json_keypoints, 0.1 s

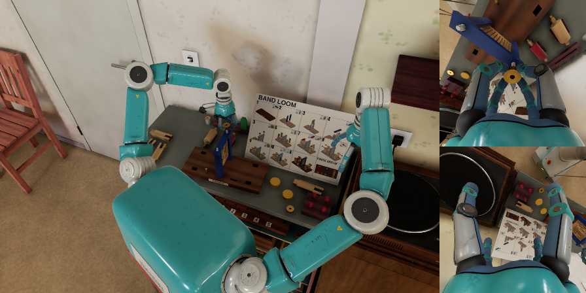R 525 -247 359, 0 0 -100, 1 100 0, 126, tips 0 -73 123, 72 0 123, 0 72 123, -72 0 123. L 452 251 234, 0 0 -100, -31 95 0, 24, tips 0 17 123, 18 0 123, 0 -20 123, -19 0 123. Base. Camera -191 -486 1125, 44 54 -72, 72 -69 -8
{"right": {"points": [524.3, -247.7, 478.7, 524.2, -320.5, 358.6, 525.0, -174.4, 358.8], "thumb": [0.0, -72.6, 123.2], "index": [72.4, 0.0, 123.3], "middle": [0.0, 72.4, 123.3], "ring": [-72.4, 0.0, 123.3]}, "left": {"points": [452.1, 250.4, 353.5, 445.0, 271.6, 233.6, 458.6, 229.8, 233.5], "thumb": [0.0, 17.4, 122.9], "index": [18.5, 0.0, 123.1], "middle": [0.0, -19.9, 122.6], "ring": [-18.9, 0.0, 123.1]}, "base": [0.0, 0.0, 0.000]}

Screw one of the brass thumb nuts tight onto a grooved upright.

{"right": {"points": [524.3, -247.6, 478.6, 524.2, -320.5, 358.5, 525.0, -174.4, 358.8], "thumb": [0.0, -72.5, 123.2]}, "left": {"points": [453.2, 251.4, 353.1, 448.0, 265.9, 233.2, 457.3, 238.4, 233.0], "thumb": [0.0, 7.2, 118.8], "index": [3.5, -1.0, 116.1], "middle": [0.0, -5.9, 116.3], "ring": [-3.9, -1.0, 116.1]}}
